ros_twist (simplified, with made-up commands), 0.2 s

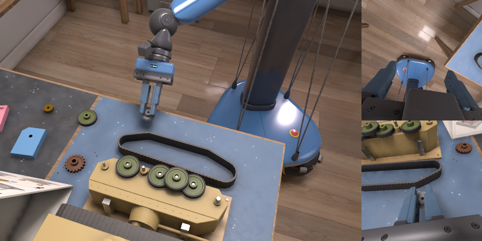R 436 -526 61, 78 -18 -60, -22 -97 0, 16. L 638 0 325, 0 0 -100, 0 -100 0, 94. Base. Camera 950 -485 684, -61 5 -79, 4 100 4

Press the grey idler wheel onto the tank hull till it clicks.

right_twist: {linear: {x: 0.145, y: -0.085, z: 0.130}, angular: {x: 0.00, y: 0.01, z: -0.04}}
right_gripper: {position: 0.000}
left_twist: {linear: {x: 0.000, y: 0.000, z: 0.000}, angular: {x: 0.00, y: 0.00, z: 0.00}}
left_gripper: {position: 0.094}
cmd_vel: {linear: {x: 0.000, y: 0.000}, angular: {z: 0.00}}
